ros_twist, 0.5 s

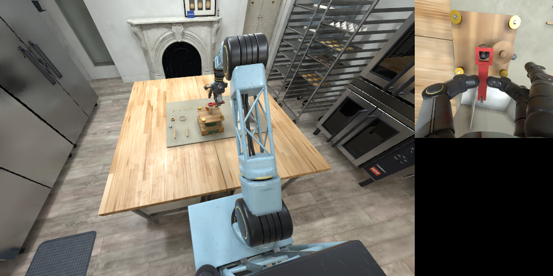R 848 -77 1155, 0 2 -100, 100 4 0, 12, tips 0 -20 159, 30 95 176, 0 15 160, -30 95 176. Base. Camera 15 186 1791, 62 -14 -77, -22 -98 0

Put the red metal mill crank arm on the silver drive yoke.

twist: {linear: {x: 0.001, y: 0.001, z: -0.008}, angular: {x: 0.00, y: 0.00, z: 0.00}}
gripper: {position: 0.000}
thumb: {thumb_x: 0.000, thumb_y: 0.000, thumb_z: 0.000}
index: {index_x: 0.000, index_y: 0.000, index_z: 0.000}
middle: {middle_x: 0.000, middle_y: 0.000, middle_z: 0.000}
ring: {ring_x: 0.000, ring_y: 0.000, ring_z: 0.000}
cmd_vel: {linear: {x: 0.000, y: 0.000}, angular: {z: 0.000}}
